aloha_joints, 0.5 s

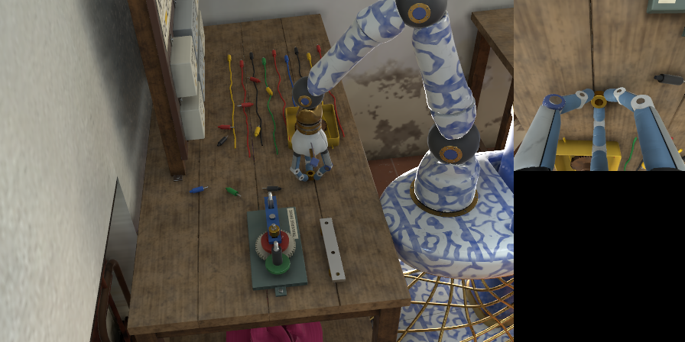R joints 30 12 4 131 -1 38 11, 356 -148 17, 0 0 -100, 80 -60 0, 19, tips 0 -18 146, 14 8 146, -16 9 146. Torso joints 399. Base. Camera 605 931 1037, -8 -74 -67, -98 18 -8
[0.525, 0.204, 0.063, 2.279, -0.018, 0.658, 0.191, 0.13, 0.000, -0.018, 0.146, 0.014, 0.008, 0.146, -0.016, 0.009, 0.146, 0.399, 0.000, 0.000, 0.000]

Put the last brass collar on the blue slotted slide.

[0.525, 0.166, 0.064, 2.263, -0.013, 0.711, 0.188, 0.03, 0.000, -0.010, 0.143, 0.005, 0.003, 0.141, -0.007, 0.004, 0.141, 0.399, 0.000, 0.000, 0.000]
